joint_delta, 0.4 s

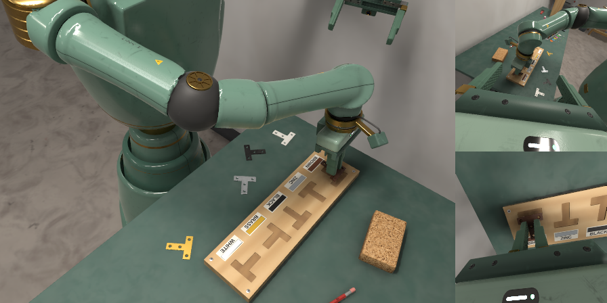R joints 88 -6 -94 61 -133 95 39, 532 75 45, 10 0 -99, 3 -100 0, 13. L joints 25 63 -1 119 -84 78 -64, 444 235 271, 26 -88 -40, -95 -30 3, 110. Torso joints 285. Camera 719 -481 676, -45 50 -74, 74 67 0

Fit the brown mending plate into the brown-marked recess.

R490490499472499491501495
